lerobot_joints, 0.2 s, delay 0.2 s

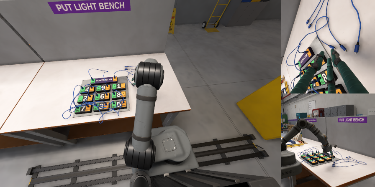R joints -94 111 39 99 53 35 104, 573 136 78, 51 31 -80, 7 -95 -32, 29. Torso joints 695. Base. Head -8 55. Camera 12 159 710, 57 -8 -82, -14 -99 0
{"j1.pos": -94.4, "j2.pos": 111.1, "j3.pos": 39.2, "j4.pos": 98.9, "j5.pos": 52.8, "j6.pos": 35.0, "j7.pos": 103.7, "grip.pos": 22, "t1.pos": 695.1, "forward.pos": 0.0, "left.pos": 0.0, "turn_left.pos": 0.0, "pan.pos": -8.0, "tilt.pos": 55.0}

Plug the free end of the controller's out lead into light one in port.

{"j1.pos": -93.9, "j2.pos": 110.3, "j3.pos": 40.8, "j4.pos": 97.7, "j5.pos": 53.4, "j6.pos": 34.5, "j7.pos": 103.4, "grip.pos": 22, "t1.pos": 695.0, "forward.pos": 0.0, "left.pos": 0.1, "turn_left.pos": 0.0, "pan.pos": -8.2, "tilt.pos": 55.0}
